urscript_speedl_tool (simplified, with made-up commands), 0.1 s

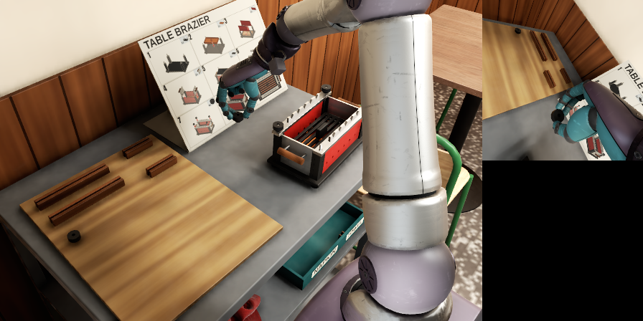R -9 568 825, 0 100 0, -99 0 12, 18, tips 14 29 124, 23 63 125, 6 61 125, -10 43 56, -22 42 51. Base. Camera 738, 0 65 76, 100 0 0

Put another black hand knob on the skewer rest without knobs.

speedl(in_tool([-0.123, -0.200, 0.000, -0.01, 0.01, 0.39]), a=5)
rq_move(247)
set_thumb([0.000, 0.000, 0.000])
set_index([0.000, 0.000, 0.000])
set_middle([0.000, 0.000, 0.000])
set_ring([0.000, 0.000, 0.000])
set_little([0.000, 0.000, 0.000])
set_base([0.000, 0.000, 0.00])
